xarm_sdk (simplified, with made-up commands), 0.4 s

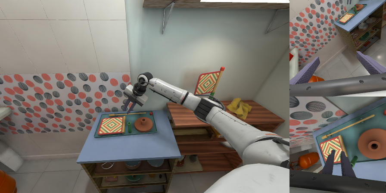R 643 -228 794, 35 32 -88, -74 -49 -47, 20. L 357 485 901, 62 -54 -57, -78 -54 -33, 128. Head -32 33. Camera 145 -48 1231, 71 -45 -54, -54 -84 0
right.set_servo_cartesian([643.0, -228.2, 794.0, -151.9, 3.6, -54.8])
right.set_gripper_position(133)
left.set_servo_cartesian([357.1, 484.9, 900.8, -149.6, -48.7, -79.1])
left.set_gripper_position(850)
head.move(-32.4, 32.7)

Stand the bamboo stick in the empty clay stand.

right.set_servo_cartesian([679.0, -249.3, 769.4, -156.2, 5.2, -84.0])
left.set_servo_cartesian([357.1, 484.8, 900.8, -149.6, -48.7, -79.0])
